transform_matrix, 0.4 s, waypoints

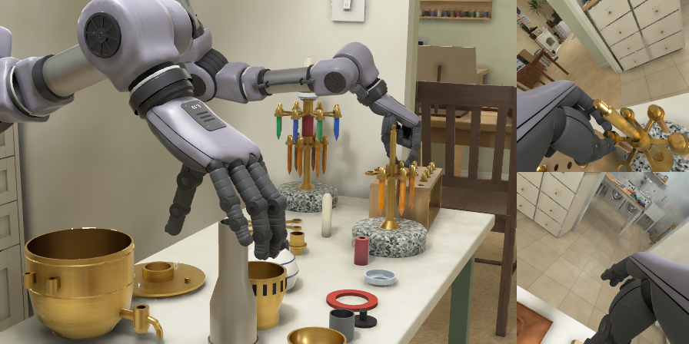R 600 -440 270, 0 0 -100, 100 0 0, 96, tips 15 -12 123, 26 105 124, 5 106 125, -16 106 122, -40 102 103. L 500 451 172, 0 0 -100, -89 -45 0, 2, tips 14 -36 124, 22 -60 126, 5 -45 63, -12 -43 56, -28 -40 51. Base. Camera 989 -1107 506, -45 86 -22, 88 47 1
right matrix: 0.000 1.000 0.000 0.600 1.000 0.000 0.000 -0.440 0.000 0.000 -1.000 0.270; gripper: 0.096; thumb: 0.015 -0.012 0.123; index: 0.026 0.105 0.124; middle: 0.005 0.106 0.125; ring: -0.016 0.106 0.122; little: -0.040 0.102 0.103
left matrix: 0.449 -0.894 0.004 0.500 -0.894 -0.449 0.001 0.451 0.001 -0.004 -1.000 0.172; gripper: 0.002; thumb: 0.014 -0.036 0.124; index: 0.022 -0.060 0.126; middle: 0.005 -0.045 0.063; ring: -0.012 -0.043 0.056; little: -0.028 -0.040 0.051
base: 0.000 0.000 0.000

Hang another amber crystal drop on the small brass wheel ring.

left gripper: 0.006; thumb: 0.015 -0.032 0.124; index: 0.022 -0.063 0.126; ring: -0.012 -0.042 0.056; little: -0.027 -0.040 0.051
